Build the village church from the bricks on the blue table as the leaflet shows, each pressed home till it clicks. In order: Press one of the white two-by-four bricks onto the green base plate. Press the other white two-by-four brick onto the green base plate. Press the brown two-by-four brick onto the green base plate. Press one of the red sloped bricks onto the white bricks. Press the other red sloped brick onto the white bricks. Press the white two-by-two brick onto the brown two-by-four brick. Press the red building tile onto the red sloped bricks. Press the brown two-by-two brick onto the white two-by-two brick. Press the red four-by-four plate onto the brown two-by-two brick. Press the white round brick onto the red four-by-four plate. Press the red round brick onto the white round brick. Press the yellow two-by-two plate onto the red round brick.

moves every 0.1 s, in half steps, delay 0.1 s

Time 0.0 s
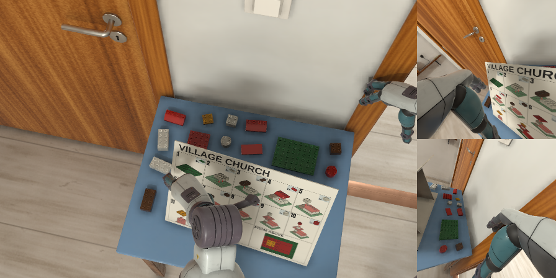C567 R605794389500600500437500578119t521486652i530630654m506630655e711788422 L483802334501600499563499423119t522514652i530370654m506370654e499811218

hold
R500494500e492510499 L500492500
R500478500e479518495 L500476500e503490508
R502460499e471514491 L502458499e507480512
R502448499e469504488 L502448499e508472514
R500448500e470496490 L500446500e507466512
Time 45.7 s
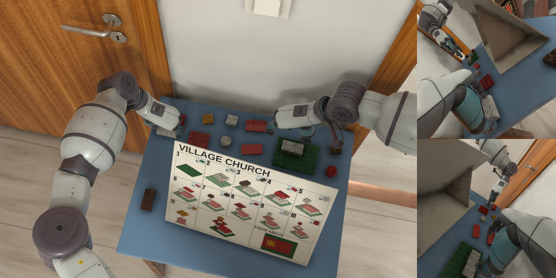C567 R548835394499600499403499525050t521510653i521606655m509554593e671761337 L459854407502599513403499524036t522481653i522404655m509445579e415770305

hold
hold
hold
R474502505t500498500i500501500 L500504500t502480497i502519497
R445504509 L500502500t499500500i500501500
R413508514e433500551 Lt500501500i500499500
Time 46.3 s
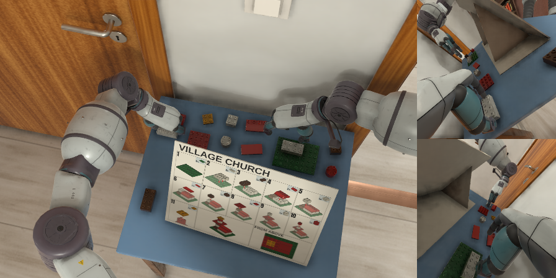C567 R543835394499600499403499525051t521509653i521606655m509554593e667761340 L459854406502599514403498524037t522482653i522404655m509445579e415770305

R394510519e414500560 L498500501
R382508519e405498562 L498494499t501500500i501500500
R382508519 L498486499t500501500i500499500e496486499
R382506519 L497460495500504500500t500504500i500496500m500500501e492474498
R381506521 L489436486500512500500t500508500i500491500m500501506e488464497
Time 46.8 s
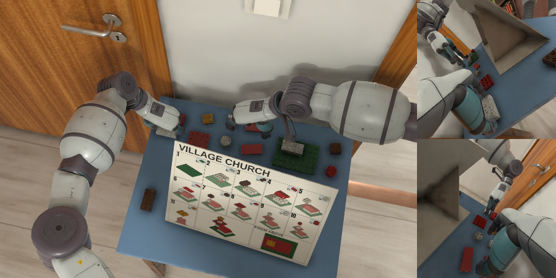C567 R513838399500600498403500525052t521509653i521607655m509554593e642761354 L458851406502599513403499525041t522485654i522401655m509445580e414767305

R382508519 L461444455496534501500i500492500m500500507e483468487
R380508519 L433468424493556502500t500503500i500496500m500500508e479482486
R380510519502500499500 L418484409491570503500i499500500m500500507e479482479
R380510519 L416488404490574505500m500500506e477482479
R382510519 L418486405490574507500e476476476
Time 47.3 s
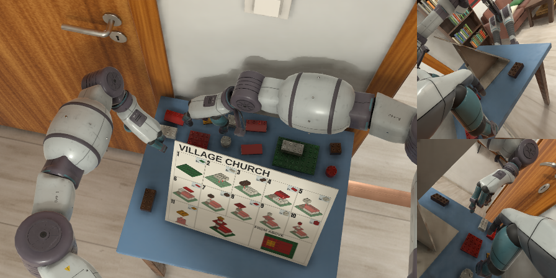C567 R483840404501600498403501524052t521509653i521607655m509554593e612764363 L443842388505600508426498567050t522490654i521394655m509446591e408761299

R388512519 L418486403490574507500e470474468
R399514516 L421490406491572510500m500500501e467470463
R418516516 L426494411493568510500e464472458
R449516510 L438500428493556508500e470480462
R476518505 L454504445494540507500e477490472
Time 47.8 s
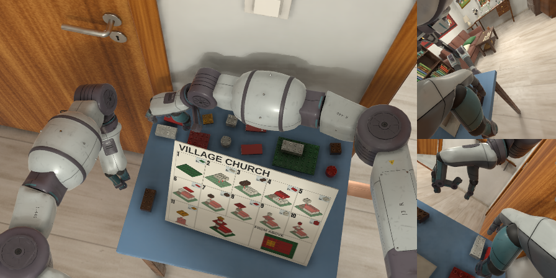C567 R459844408501600499403501524052t521509653i521607655m509554593e588768364 L423839365502600502476499597050t522490654i521394655m508446593e398754289

R494512505 L476506470496522505500
hold
L500500500498502501500
hold
hold
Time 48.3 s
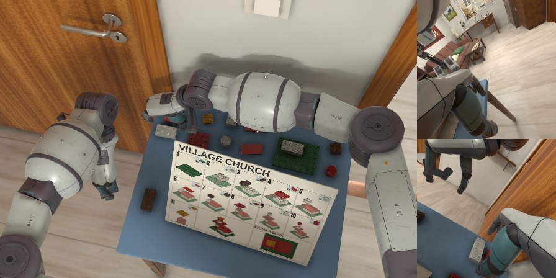C567 R459846408500600499403500525052t521509653i521607655m509554593e588769364 L420840361500600500486500599050t522490654i521394655m508446593e397754287

hold
R499510496502498501500
R498520493502494501500
R498530493
R497530497
R499528498
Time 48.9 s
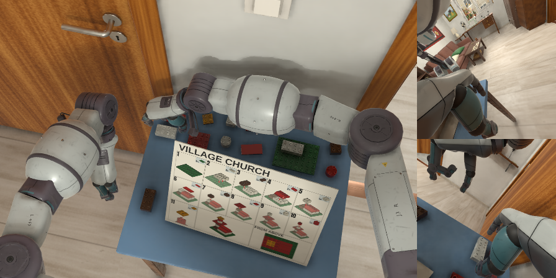C567 R458850407500600500402500522052t521509653i521607655m509554593e587772364 L420840361500600499486501599050t522490654i521394655m508446593e397754287

R498522499
R500514500
R500508500
hold
hold
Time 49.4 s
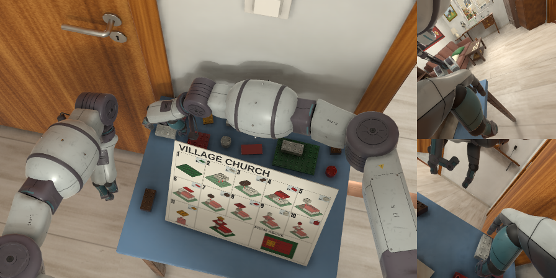C567 R458854407500600500402500522052t521509653i521607655m509554593e586774363 L420840361500600499486501599050t522490654i521394655m508446593e397754287

hold
Rt500504500i500496500
Rt500508500i500493500
Rt500511500i500490500
Rt500511500i500489500
Rt501510500i501489500
Rt501504500i501494500
